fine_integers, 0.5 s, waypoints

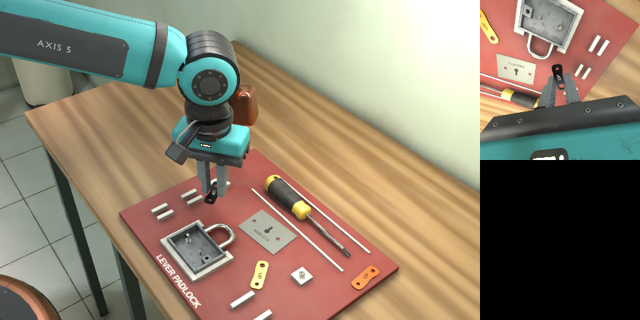R 523 -365 70, 1 0 -100, -45 89 0, 17. Camera 117 -820 641, 55 53 -64, 69 -72 0
52319,-36505,7042,-7266,30514,-37,1709

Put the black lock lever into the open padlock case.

44609,-39593,5919,-19598,24563,60,791
